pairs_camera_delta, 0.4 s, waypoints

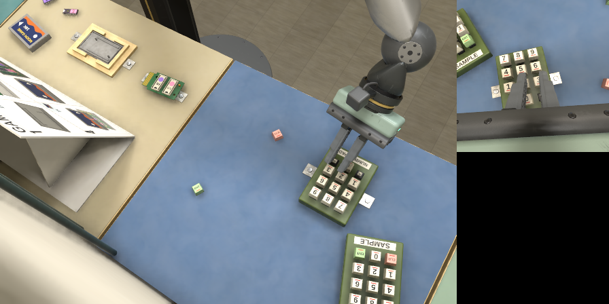R 192 15 793, -35 78 52, -75 -57 35, 17. Base. Camera 822, -11 -41 -90

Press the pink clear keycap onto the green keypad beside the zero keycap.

position x=-73 y=-77 z=+70 rotation rx=+3.5 ry=+10.9 rz=+21.9 | base forward=+0 left=+0 turn_left=+0.0
